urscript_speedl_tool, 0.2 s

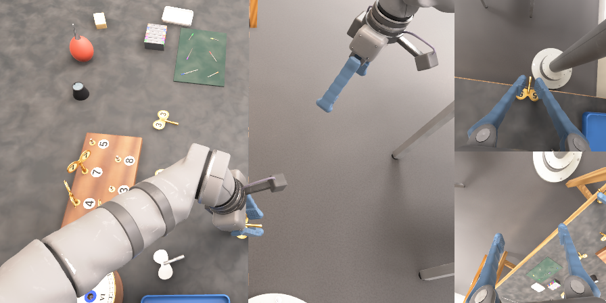R 307 512 447, 0 100 0, -67 0 -74, 124. L 143 678 200, 48 88 -2, -4 -1 -100, 20. Camera 702, 11 87 47, 99 -13 0

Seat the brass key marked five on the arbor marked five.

speedl(in_tool([0.000, 0.000, 0.000, 0.00, 0.00, 0.00]), a=5) # right
rq_move(0) # right
speedl(in_tool([0.007, -0.002, 0.009, 0.01, 0.64, 0.02]), a=5) # left
rq_move(214) # left
